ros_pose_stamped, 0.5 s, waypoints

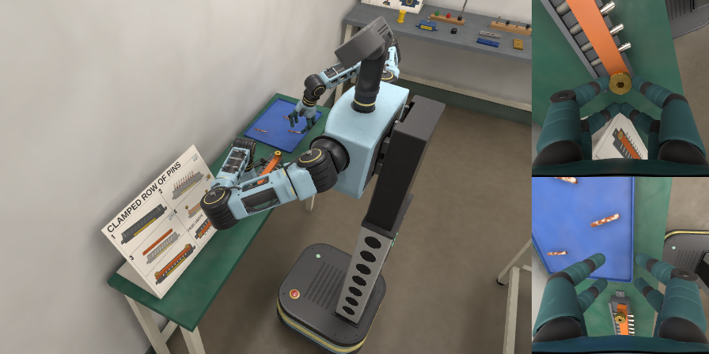R 380 -283 101, 22 1 -98, -98 0 -22, 36, tips 19 -26 131, 19 26 131, -19 26 131, -19 -26 131. L 379 134 62, 0 0 -100, -93 38 0, 22, tips 19 19 131, 19 -19 131, -19 -6 127, -19 6 127. Base. Camera -191 911 1134, 37 -59 -72, -85 -53 1
right_pose: {position: {x: 0.3797, y: -0.2831, z: 0.1007}, orientation: {x: -0.703, y: 0.703, z: -0.073, w: 0.082}}
right_gripper: {position: 0.0358}
right_thumb: {thumb_x: 0.0185, thumb_y: -0.0256, thumb_z: 0.1312}
right_index: {index_x: 0.0186, index_y: 0.0264, index_z: 0.1308}
right_middle: {middle_x: -0.0186, middle_y: 0.0262, middle_z: 0.1308}
right_ring: {ring_x: -0.0186, ring_y: -0.0258, ring_z: 0.1305}
left_pose: {position: {x: 0.3792, y: 0.1343, z: 0.0625}, orientation: {x: -0.557, y: 0.830, z: 0.000, w: 0.002}}
left_gripper: {position: 0.0216}
left_thumb: {thumb_x: 0.0186, thumb_y: 0.0187, thumb_z: 0.1308}
left_index: {index_x: 0.0186, index_y: -0.0191, index_z: 0.1308}
left_middle: {middle_x: -0.0186, middle_y: -0.0064, middle_z: 0.1268}
left_ring: {ring_x: -0.0186, ring_y: 0.0057, ring_z: 0.1269}
base: {forward: 0.0000, left: 0.0000, turn_left: 0.000}

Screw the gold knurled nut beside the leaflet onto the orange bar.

right_pose: {position: {x: 0.3779, y: -0.2091, z: 0.0994}, orientation: {x: -0.836, y: 0.546, z: -0.030, w: 0.055}}
right_index: {index_x: 0.0186, index_y: 0.0264, index_z: 0.1307}
right_middle: {middle_x: -0.0186, middle_y: 0.0262, middle_z: 0.1307}
right_ring: {ring_x: -0.0186, ring_y: -0.0259, ring_z: 0.1305}
left_pose: {position: {x: 0.3904, y: 0.1151, z: 0.0619}, orientation: {x: 0.058, y: 0.998, z: -0.001, w: 0.001}}
left_gripper: {position: 0.0071}
left_thumb: {thumb_x: 0.0188, thumb_y: 0.0059, thumb_z: 0.1261}
left_index: {index_x: 0.0186, index_y: 0.0016, index_z: 0.1223}
left_middle: {middle_x: -0.0186, middle_y: 0.0006, middle_z: 0.1231}
left_ring: {ring_x: -0.0186, ring_y: -0.0012, ring_z: 0.1232}
base: {forward: 0.0000, left: -0.0001, turn_left: 0.000}
